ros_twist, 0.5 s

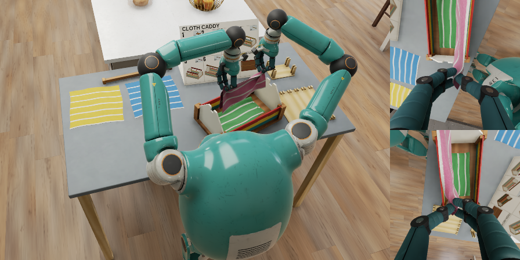R 402 -269 1189, 4 0 -100, 95 30 4, 0, tips 0 -9 145, 12 4 146, -12 5 145. L 340 -84 1186, 3 0 -100, -96 -29 -3, 0, tips 0 8 145, 12 -5 147, -12 -7 146. Base. Camera -544 354 2090, 60 -22 -77, -29 -96 5

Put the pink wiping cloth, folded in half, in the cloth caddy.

right_twist: {linear: {x: 0.000, y: 0.000, z: 0.000}, angular: {x: 0.00, y: 0.00, z: 0.00}}
right_gripper: {position: 0.000}
right_thumb: {thumb_x: 0.000, thumb_y: 0.000, thumb_z: 0.000}
right_index: {index_x: 0.000, index_y: 0.000, index_z: 0.000}
right_middle: {middle_x: 0.000, middle_y: 0.000, middle_z: 0.000}
left_twist: {linear: {x: 0.000, y: 0.000, z: 0.000}, angular: {x: 0.00, y: 0.00, z: 0.00}}
left_gripper: {position: 0.000}
left_thumb: {thumb_x: 0.000, thumb_y: 0.000, thumb_z: 0.000}
left_index: {index_x: 0.000, index_y: 0.000, index_z: 0.000}
left_middle: {middle_x: 0.000, middle_y: 0.000, middle_z: 0.000}
cmd_vel: {linear: {x: -0.001, y: -0.088}, angular: {z: -0.003}}
